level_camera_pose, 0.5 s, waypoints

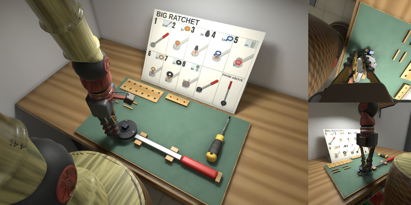R -169 588 405, 0 100 0, 14 0 99, 14. Camera 654, -4 75 66, 100 6 0
R458647351500600500514500599014

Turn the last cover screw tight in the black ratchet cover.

R458648350500600499434500575014
